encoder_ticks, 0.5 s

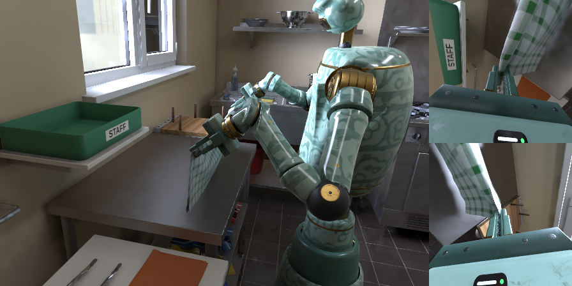R joints 14 54 -14 141 55 -96 -14, 453 -293 1082, 79 1 -61, 61 -1 79, 4. L joints 10 48 -6 140 56 -98 -22, 456 305 1081, 79 -1 -61, -61 1 -79, 12. Torso joints 396. Base. Camera 204 1117 1413, 22 -91 -34, -97 -24 3
2210,2665,1893,3657,2672,953,1892,4,2167,2595,1979,3642,2690,932,1796,12,396,0,0,2048

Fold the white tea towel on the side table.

2419,2647,1844,3593,2854,816,1930,0,2378,2611,1917,3582,2867,792,1870,0,396,0,0,2048
